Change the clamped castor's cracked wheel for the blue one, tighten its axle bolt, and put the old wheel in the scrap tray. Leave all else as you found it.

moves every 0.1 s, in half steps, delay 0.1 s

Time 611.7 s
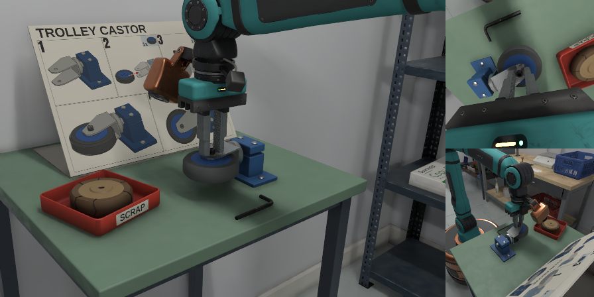C520 R498572447501600500428501431020

R503498498498336501500
R502498499498336501500
R502498499500336500500
R502496499500338500500
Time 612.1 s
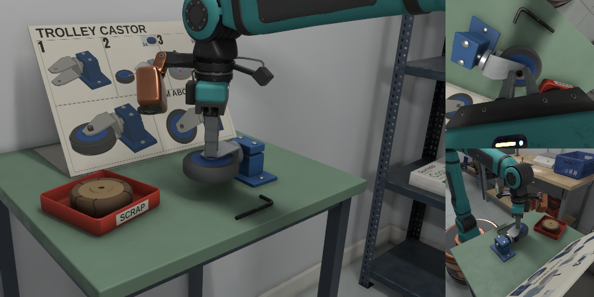C520 R498572447500600500514500401020

R502496499500338500500
R502496499500338500500
R503498501500336500500
R503498501500336500500
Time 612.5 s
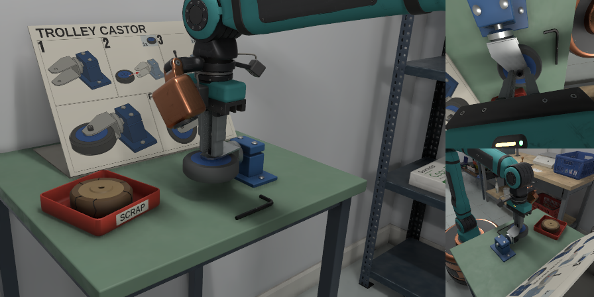C520 R498572447500600500576500435020

R503498498500336500500
R503498498500338500500
R503496498500338500500
R502496499500366500500
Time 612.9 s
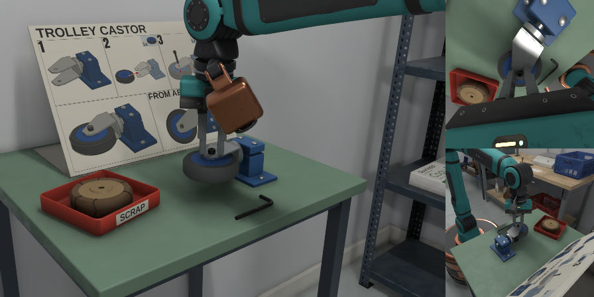C520 R498572447499600500599501513020

R502496499500410500500
hold
R502498499502482499480
hold
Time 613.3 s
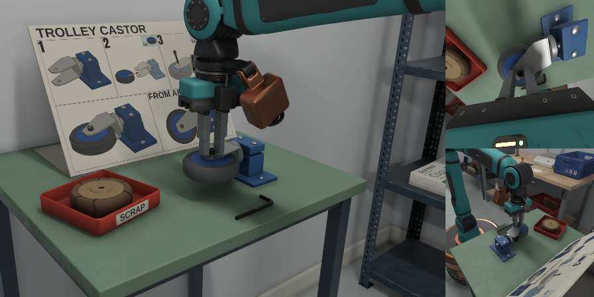C520 R498572447499600500581501558019

hold
hold
R502498499500502500500
R502498499500530500500
R502498499500574500500
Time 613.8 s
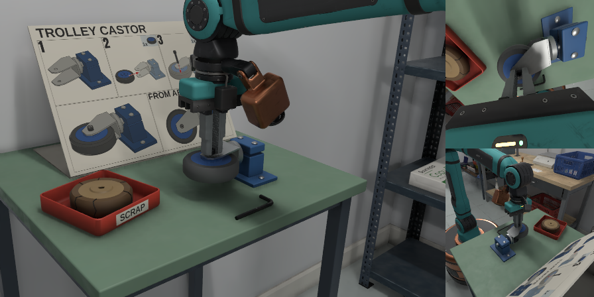C520 R498572447500600500581500559012

R502498499500618500500
R502498499500644500500
R502498499500638500500
R502498499500612500500
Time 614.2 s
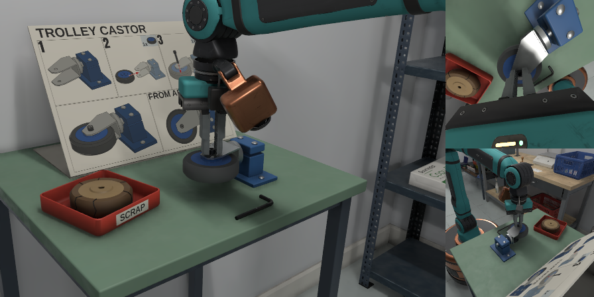C520 R498572447500600500599500517012

R501498497501584502500
R502498499501564502500
R502498499501556502500
R502498499499554503500
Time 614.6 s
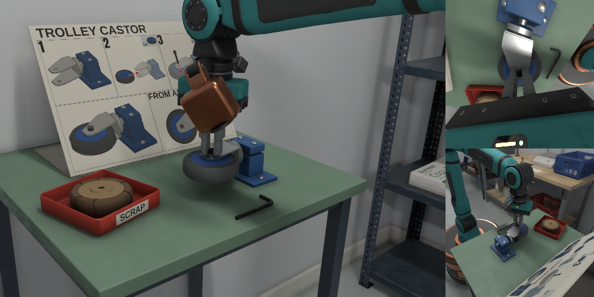C520 R498572447501600500593500462012

R502498499501570502500
R502498499501600502500
R502498499500630500500
R501498497500648500500
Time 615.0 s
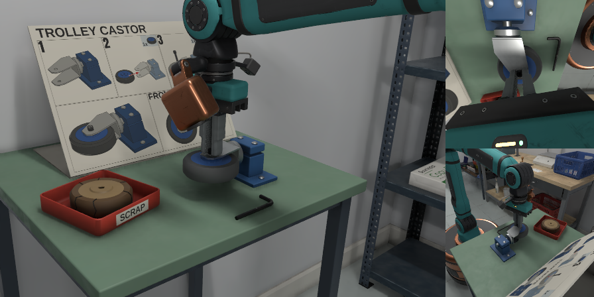C520 R498572447500600500577500436012

R501498497500658500500
R501498497501660502500
R502498499501662502500
R502498499501662502500
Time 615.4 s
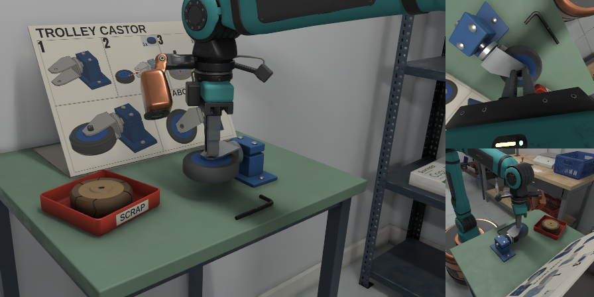C520 R498572447501600500500500400012

R502498499501664502500
R502498499500664500500
R501498497502664499500
R501498497502662499500
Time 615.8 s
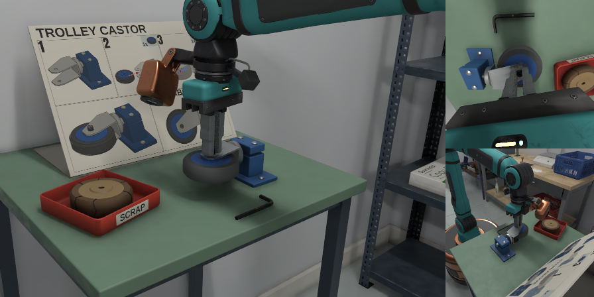C520 R498572447500600499426500433012

R501498497502646499500
R501498497500616500500
R501498497500586500500
R502498499500566500500
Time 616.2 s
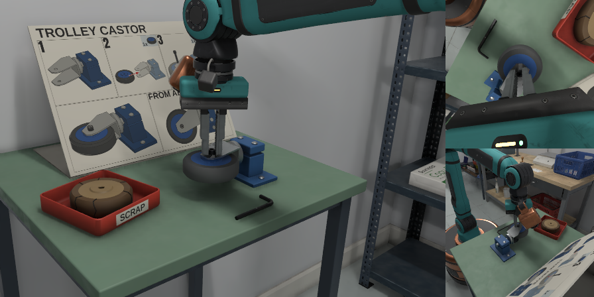C520 R498572447500600500400500494012

R502498499500558500500
R502498499500554500500
R501498497500554500500
R501498497500554500500
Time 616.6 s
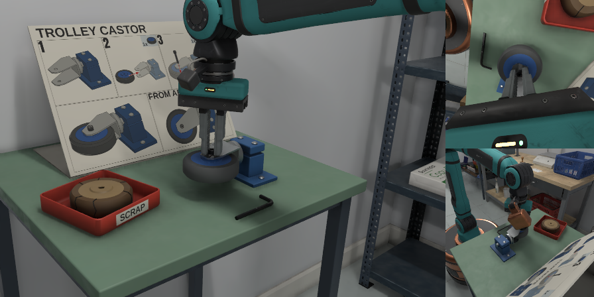C520 R498572447500600500405500530012

R501498497500554500500
R501498497500552500500
R501498497500552500500
R501498497500552500500
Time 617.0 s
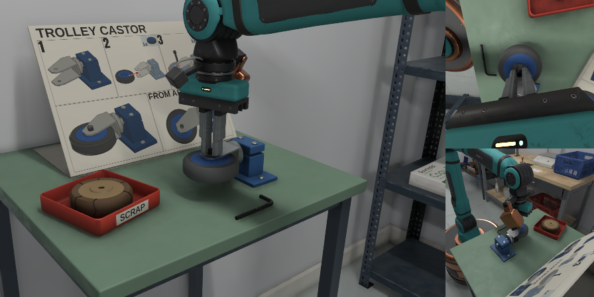C520 R498572447500600500416500555012

R501498497500564500500
R502498499500594500500
R502498499500624500500
R502498499500646500500
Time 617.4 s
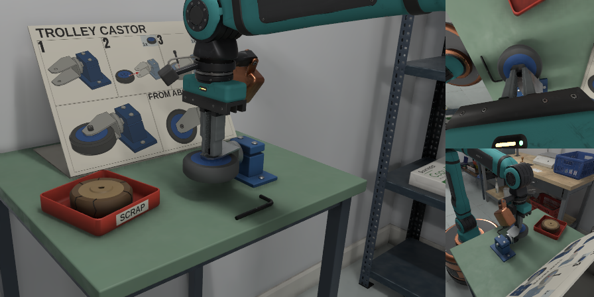C520 R498572447500600500441500581012

R501498497500644500500
R501498497500620500500
R501498497500592500500
R501498497500570500500
